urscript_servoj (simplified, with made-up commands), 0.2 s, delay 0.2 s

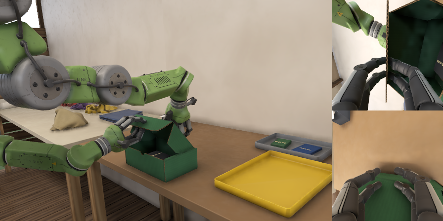R joints -9 19 51 23 48 -87 122, 673 -4 114, 27 42 -86, 5 -90 -42, 30, tips 18 -23 146, 18 23 147, -18 23 147, -18 -23 147. L joints -42 -22 22 79 -107 -56 135, 522 20 181, 97 -1 25, 25 0 -97, 0, tips 18 4 146, 18 -8 146, -18 -8 146, -18 4 145. Torso joints 750. Base. Camera -10 -731 406, 65 74 -20, 74 -67 -7
right: servoj([-0.1649, 0.3323, 0.8853, 0.4019, 0.8391, -1.5100, 2.1369])
right: rq_move(195)
right: set_thumb([0.018, -0.023, 0.146])
right: set_index([0.018, 0.023, 0.147])
right: set_middle([-0.018, 0.023, 0.147])
right: set_ring([-0.018, -0.023, 0.147])
left: servoj([-0.7252, -0.3894, 0.3907, 1.3755, -1.8596, -0.9780, 2.3532])
left: rq_move(255)
left: set_thumb([0.018, 0.004, 0.146])
left: set_index([0.018, -0.008, 0.146])
left: set_middle([-0.018, -0.008, 0.146])
left: set_ring([-0.018, 0.004, 0.145])
set_torso([0.750])
set_base([0.000, 0.000, 0.0000])

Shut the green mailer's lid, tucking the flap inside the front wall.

right: servoj([-0.1646, 0.3343, 0.8826, 0.3982, 0.8405, -1.5123, 2.1401])
right: set_thumb([0.018, -0.022, 0.146])
right: set_middle([-0.018, 0.025, 0.147])
left: servoj([-0.7043, -0.3412, 0.3609, 1.3236, -1.8899, -0.9728, 2.3988])
left: set_thumb([0.018, -0.024, 0.128])
left: set_index([0.018, 0.032, 0.117])
left: set_middle([-0.018, 0.033, 0.117])
left: set_ring([-0.018, -0.029, 0.120])
